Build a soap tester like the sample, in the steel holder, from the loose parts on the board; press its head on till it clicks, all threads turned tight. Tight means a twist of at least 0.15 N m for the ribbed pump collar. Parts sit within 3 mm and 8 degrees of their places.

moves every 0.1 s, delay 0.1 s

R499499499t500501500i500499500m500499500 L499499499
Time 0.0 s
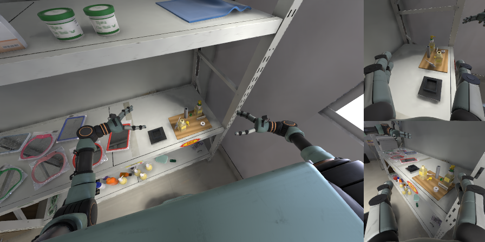C554 R580648358407520532531493595126t500425646i512574647m488574647e613600271 L433637360574525562561514422126t500575645i512426647m488426647e413623248

R493505494500499499500t500509500i500491500m500491500
R484514487499496498500t500512500i500488500m500488500
R474523479498493496500t500511500i500489500m500489500
R465530472498491494500t500508499i500490499m500490499
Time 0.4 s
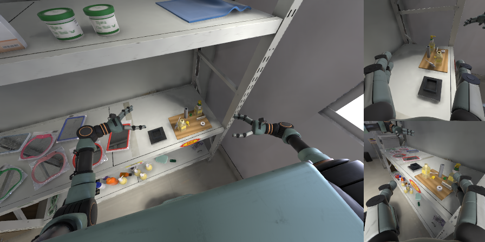C554 R577651355407521529528493596115t500433646i512566647m488566647e612601270 L433637360574525562561514422126t500575645i512426647m488426647e413623248

R459534466498490493500t500507500i500489500m500489500
R456534463498489493500t500506500i500489500m500489500
R457532462499489493500t500506500i500495500m500495500
R458530463500490493500t500507500i500496500m500496500
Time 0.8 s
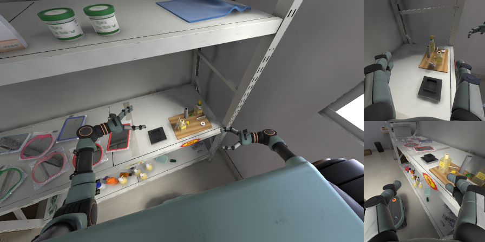C554 R560666341406530514513495599093t500442646i512553647m488553647e606609264 L433637360574525562561514422126t500575645i512426647m488426647e413623248

R465524469501491494500t500508500i500496500m500496500
R474517476501493495500t500500501
R483509484501496497500t500509500i500488499m500488499
Rt500502500i500499500m500499500
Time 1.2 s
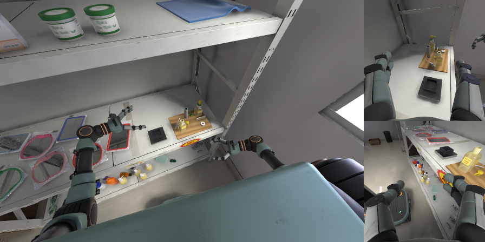C554 R543678327408539502499493600081t500449646i512547647m488547647e599615257 L433637360574525562561514422126t500575645i512426647m488426647e413623248

Rt500503499i500498500m500498500
Rt500499499i500505500m500505500
R500499499
hold
L500499498
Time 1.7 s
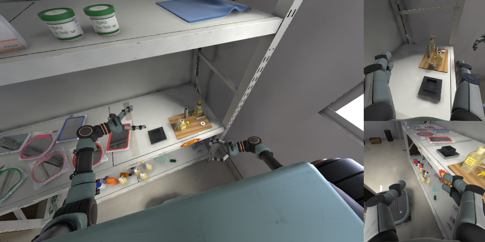C554 R543678326408539502499493600075t500452645i512545647m488545647e599616256 L433637360574525562561514422126t500575645i512426647m488426647e413623248

R499499498
hold
R500499498
hold
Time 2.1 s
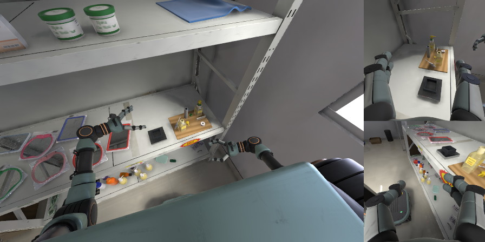C554 R542678326408539502499493600077t500452645i512547646m488547646e599616256 L433637360574525562561514422126t500575645i512426647m488426647e413623248

hold
B500500501
B500497507
B500493518
B500487531
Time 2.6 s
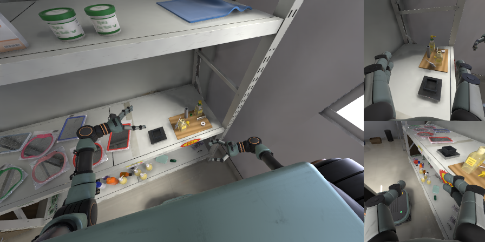C554 R543678326408540502499493600077t500452645i512547646m488547646e599615256 L433637360574525562561514422126t500575645i512426647m488426647e413623248

B500483542
R501499500500499500500 B500479552
B500475562
B501473568
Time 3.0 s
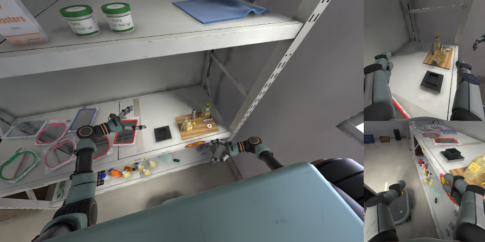C554 R542678326408540501498493600077t500452645i512547646m488547646e599615256 L433637360574525562561514422126t500575645i512426647m488426647e413623248

B501471573
B501471574
B501471575
B501470576
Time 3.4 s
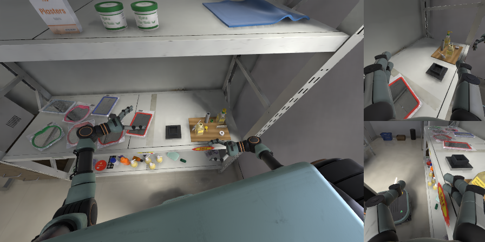C554 R542678326408540501498493600077t500452645i512547646m488547646e599616260 L433637360574525562561514422126t500575645i512426647m488426647e414623246

B501472569
B501474565
B501478558
B500481549
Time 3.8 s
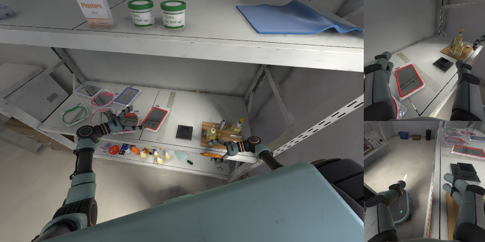C554 R542678326408540501498493600077t500452645i512547646m488547646e599616259 L433637360574525562561514422126t500575645i512426647m488426647e414623247

B500485538
R499499498 B500490526
B500495515
hold
